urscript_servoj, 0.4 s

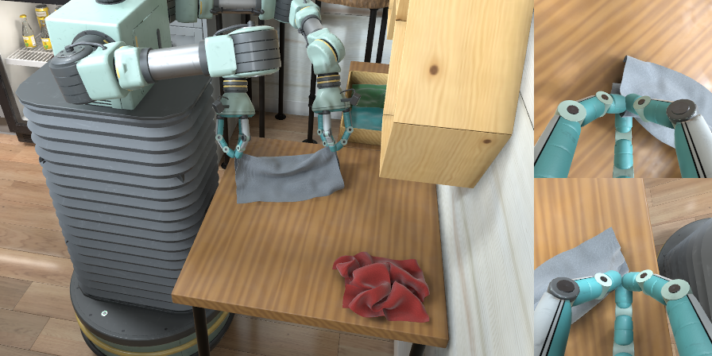R joints 103 -2 -113 121 -119 113 124, 324 -62 86, 11 -49 -86, -72 56 -41, 0, tips 0 -10 145, 6 4 144, -5 4 144. L joints 85 29 -93 96 -113 64 -52, 563 16 86, 21 -46 -86, -25 -88 41, 0, tips 0 9 144, 5 -1 143, -8 -4 144. Torso joints 263. Base. Camera 621 -1096 846, -16 77 -62, 98 21 0
servoj([1.7910, -0.0382, -1.9711, 2.1186, -2.0732, 1.9734, 2.1640]) # right
rq_move(255) # right
set_thumb([0.000, -0.010, 0.145]) # right
set_index([0.006, 0.004, 0.144]) # right
set_middle([-0.005, 0.004, 0.144]) # right
servoj([1.4861, 0.5056, -1.6212, 1.6686, -1.9759, 1.1187, -0.9057]) # left
rq_move(255) # left
set_thumb([0.000, 0.009, 0.144]) # left
set_index([0.005, -0.001, 0.143]) # left
set_middle([-0.008, -0.004, 0.144]) # left
set_torso([0.263])
set_base([0.000, 0.000, 0.0000])

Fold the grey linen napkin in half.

servoj([1.7359, -0.1445, -2.0015, 2.0412, -2.1103, 1.9773, 2.2157]) # right
set_thumb([0.000, 0.000, 0.140]) # right
set_index([-0.006, -0.003, 0.136]) # right
set_middle([0.006, -0.004, 0.137]) # right
servoj([1.4226, 0.5749, -1.6109, 1.6699, -1.9266, 1.0643, -1.0011]) # left
set_thumb([0.000, 0.002, 0.140]) # left
set_index([-0.005, 0.003, 0.137]) # left
set_middle([0.004, 0.003, 0.137]) # left
set_base([0.000, 0.000, -0.0004])
